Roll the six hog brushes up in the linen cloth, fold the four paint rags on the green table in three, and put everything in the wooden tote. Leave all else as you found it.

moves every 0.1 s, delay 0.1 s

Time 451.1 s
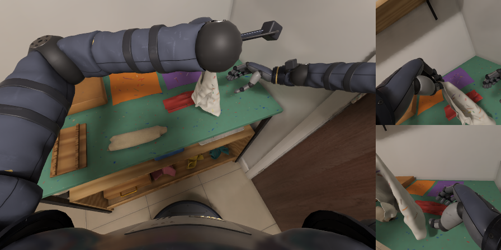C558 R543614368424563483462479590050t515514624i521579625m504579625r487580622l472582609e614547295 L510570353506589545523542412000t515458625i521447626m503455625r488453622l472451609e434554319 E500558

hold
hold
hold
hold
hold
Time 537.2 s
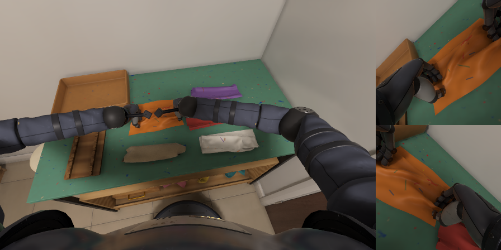C558 R488655357497600500474499597009t516534623i521557625m504560624r488555622l472557609e571592307 L443655349504600501508501400025t515473624i521433625m504433625r487433621l473432610e379578283 E500558

R500501501501500501500t500494501i500506501m500505501r499506501l499506501 L500501501501500500500t500515500i500485499m499482500r500489500l500488500
R500501501502500501500t500486501i500516501m500514501r500512501l499516501 L500501501502500500500t500519500i500489500m499479500r500489500l500487500
R500501501t500481501i500521501m500520501r500523500l500521501 L500502501t500519499i500494500m499482499r500491500
R500501501t500481501i500517500m500518500l500517500 L500502501t501515499m500490499
R500502501t499483501m500514500l501511499 L500502501r500498500
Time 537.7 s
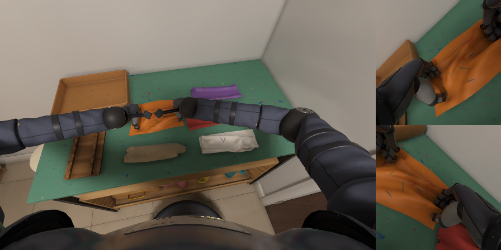C558 R487654357496600502474497597030t515526624i521571626m504571625r487567623l471571610e572592306 L443654350503600503508503400053t515485624i521419625m503415625r487421622l472418610e379578282 E500558

R499502502t499486500r500506499l501506499 L500502502t500495500i500502500m501499500r500501500l500502500
Rt499487500m500501500 Lt501480499i500507500m501505501
R500502501t500488499m500497500 L500501502t502467495i500513498m500509500
R500502501 Lt503463492i500515498m500511500
R500502502 L500502502t502479494m500511499r500504500l500504500
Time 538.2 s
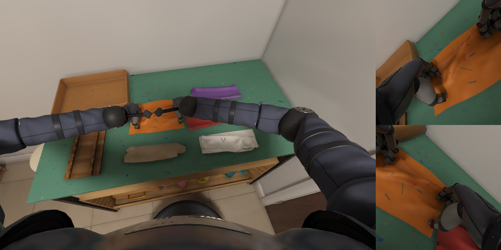C558 R487654358496600501474498597055t515511624i521580625m504582625r487580621l472582609e571592307 L443654351503600503508503400040t516476623i521426625m504414625r487421622l472419610e379578283 E500558

Rt500503501i500498500r500495500l500495500 L500501502t498524504i500488501m500502501r500498500l500498500
R499501501t500514500i499494499m500499500 Lt497533507i500485502
R499501502499500500500t501522499i499490499m500497500 L500501502499500500500t498534506m500497502
R499502503t501522497m500496499 L500501503498500500500t499513501e502496505
R499502503498500499500t501514498i500494499m500495499r500496500l500496500 L500502502496500500500t500508500m500497501
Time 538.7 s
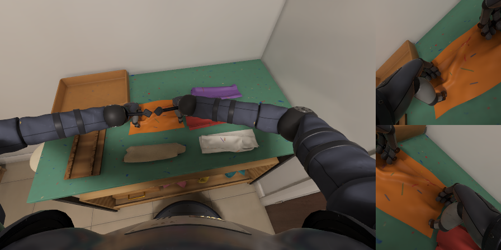C558 R487654359496600500474499597045t515517624i521574625m504579625r487576621l472578609e570592307 L442654352503600503508503400046t515483624i521421625m504422625r487419622l472417610e380578284 E500558

R500501501497500499500t500504500i500496500m500495500r500493500l500493500 L500501501496500500500m500496501
R500500500t499497501i500498500r500493500l500493500 Lt500499500i500499500m500495501
R500501500499500500500t499495502r500495500l500495500 Lt500497500m500494501
Rm500496500r500496500l500496500 Li500499500m500494502
Rt500490501i501508501m500500501r500507500l500508500
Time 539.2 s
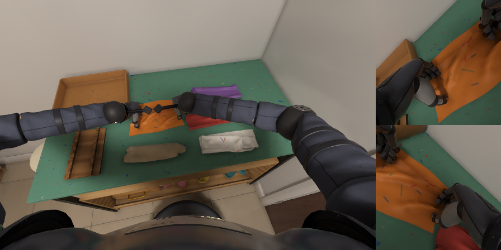C558 R487654360497600498474501597029t515528623i520568624m504575625r487569621l472570609e569591308 L442654352503600499508499400053t515489624i521420625m504422625r487419622l472417610e380576285 E500558

Rt500487501i501512501m500506501r500511500l500514500 L500502501i500499500m500494502
Rm500508500r500511500 Lm500493501
Ri500506500m500508500r500507500
Rm500508501 Lm500493501
Rr500502500 Lm500493501
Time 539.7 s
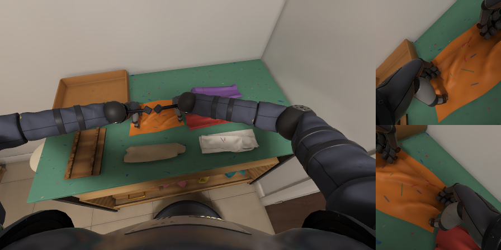C558 R487654360497600498474502597050t515514625i521579625m504578624r487579621l472583610e569591308 L442654352503600499508499400052t515487624i521419625m504421625r487419622l472417610e380576286 E500558

Rm499506501
Rt500507499i500495500m500498501r500495500l500496500 Lt500495500i500505500m500502501r500505500l501503499
R500502500t500513500i500488500m500489501r500488500l500489500 L500503500t500488500i500512500m500511500r500512500l501510499
R501502499i500488500r500488500 L500503498t500488500i500512500m500511500r500512500l500510500
R501502497t500511500i500489500m500491500r500489500l500490500 L500503496t500496500i500504500m500505500r500505500l500505500
R501503495t500507498i500496499m500495498r500496500 L500502496t501491498i500505499m500503499r500504500l500505500
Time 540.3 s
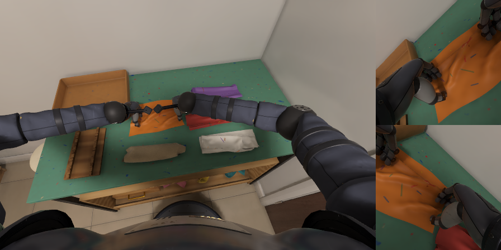C558 R487654360497600498474501597035t515523625i521570625m504576626r487571622l472574610e570591307 L443654352503600499508499400035t515478624i521429625m504427625r487429622l473426609e380576285 E500558

R501503495t502519494i499490497m500492497r500496500l500494500 L500502495t502479494i500511497m500507498r500504500l500505500
R501502496t500503499i500498499m500498499 L500502496t503469489i499517495m500511497
R501501497t501511497i500493499m500496500 L500502497m500510498r500503500l500504500
R501501497t501516494i500491498m500494499r500499500l500498500 L500501497t501486495i500509498m500508499r500504500l500504500
R501501497t502522490i499488496m500492498r500499500 L501500496t500498501i500505500m500504500r500504500l500505500
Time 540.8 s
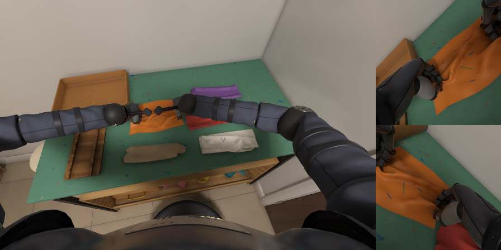C558 R487654358497600498474502597015t516536622i521562624m504570624r487564622l472566610e570592307 L443655350503600499508498400000t517451616i520443622m504436623r487434622l472432609e380577284 E500558

R501501497t502517493i499490497m500492498r500497500l500497500 L501499497t500503503i500503500m500502501r500505500l500505500
Rt501511496i500491498r500497500e500497502 Lt499506504i500502500m500501501r500506500l500505500
Rt501505499i500493499m500499501r500497500l501497500 Lt499508504i500501500r500505500l500505500
Rt501501501i500494499r500496500l501497500 L500501500t499509504i500500501m500500501r500504500
Rt500498501i500496499l500497500 Lt500508503i500500501l500503500
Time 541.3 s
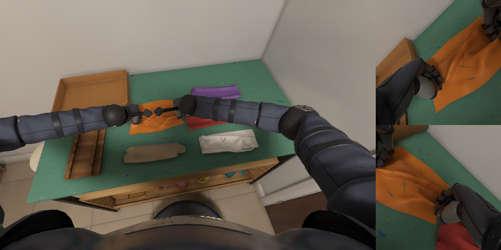C558 R488655357497600497474502597000t516546620i521559624m504562623r487561622l472563610e571591307 L443655349503600498508498400000t516454620i521443624m504440624r487442622l472440609e379577284 E500558

Rt500495502i500497499m500501501r500497500l500497500 Lt500508503i500498501r500502500
Rt500495502i500498500 Li500499501
Rt500495502
Rt500496502 Lt500502501i500499501m500500501
Rm500501501r500499500l500499500 Lr500501500l500501500
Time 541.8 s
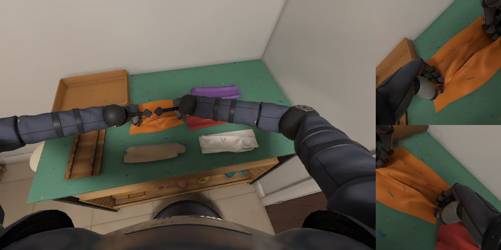C558 R488655357497600497474502597005t515541622i521557625m504563624r487557622l472559610e571591307 L443655349503600498508498400007t515464623i521443625m504440624r487445622l472443609e379577284 E500558

Rt500497501
Rm500500501 Ll500502500
Rr500499500l500499500 Lm500501500r500501500
Rt500503499i500498499m500499500 Lt501496499i500501500m500502500
R500501499501500500500t501513495i500493498m500497499 L500501500501500500500t502486495i500506498m500504499
R500501499502500500500t503524490i499488495m500494498 L500501499502500500500t503475490i500512495m500507498
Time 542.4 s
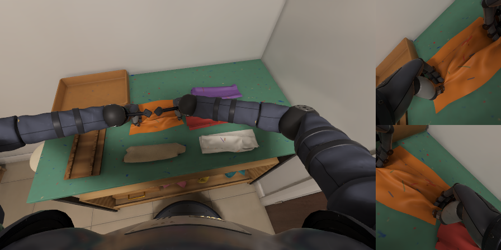C558 R488654357497600498474501597006t515538623i521556624m504562625r487556622l472558610e571591307 L443654349503600499508499400006t515463624i521444625m504441625r487446622l472445609e379577284 E500558

Rt503526487i499486494m500493497 Lt503473487i499514494m500508497r500501500
Li499514494
Ri499485494m500496499r500499500l500499500 Lt503476488i499515494m500505498r500502500l501501500
Lt503476488i499516494l501502500
Rt505522489i499484494 Lt503476488m501505498
